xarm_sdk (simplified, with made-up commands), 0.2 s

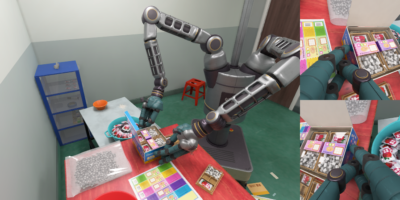R 531 -553 160, 69 -12 -71, -49 -80 -34, 0, tips 0 32 225, 37 11 248, 0 52 253, -37 11 248. L 691 -403 159, 12 -72 -68, -86 -42 30, 0, tips 0 -37 222, 37 -12 248, 0 -55 252, -37 -11 248. Camera 1384 -267 890, -84 -25 -49, -28 96 -1
right.set_servo_cartesian([531.4, -553.5, 160.3, -154.4, -37.6, -47.9])
right.set_gripper_position(0)
right.move_thumb(0.0, 32.0, 225.0)
right.move_index(36.8, 10.8, 248.0)
right.move_middle(0.0, 52.1, 252.6)
right.move_ring(-36.8, 10.6, 247.6)
left.set_servo_cartesian([691.3, -402.7, 158.9, 156.6, -41.9, -47.5])
left.set_gripper_position(0)
left.move_thumb(0.0, -37.2, 222.2)
left.move_index(36.8, -12.1, 247.5)
left.move_middle(0.0, -54.8, 251.6)
left.move_ring(-36.8, -11.4, 247.6)

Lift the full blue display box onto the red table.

right.set_servo_cartesian([519.2, -561.8, 162.1, -153.8, -37.6, -48.2])
right.move_thumb(0.0, 57.1, 202.6)
right.move_index(36.9, 11.1, 247.5)
right.move_middle(0.0, 24.2, 250.7)
right.move_ring(-36.9, 8.1, 246.7)
left.set_servo_cartesian([702.7, -397.6, 163.9, 156.0, -41.9, -47.3])
left.move_thumb(0.0, -53.6, 207.3)
left.move_index(36.9, -10.3, 247.8)
left.move_middle(0.0, -23.6, 250.5)
left.move_ring(-36.9, -6.2, 246.7)
